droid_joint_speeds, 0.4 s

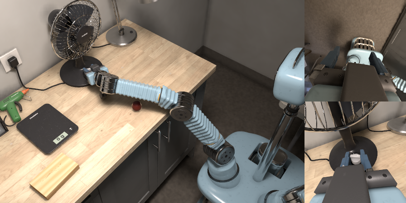R joints 19 14 -41 52 -56 55 61, 258 -834 968, -25 -90 -37, -96 27 0, 31. L joints -23 12 2 62 -20 113 18, 425 202 932, 0 0 -100, 0 -100 0, 94. Torso joints 236. Camera 899 99 2006, -49 -42 -76, -64 76 -1

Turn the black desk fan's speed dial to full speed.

[0.00, 0.00, 0.00, -0.01, 0.00, 0.00, 0.00, 0.44, 0.00, 0.00, 0.00, 0.00, 0.00, 0.00, 0.00, 0.00, 0.000]
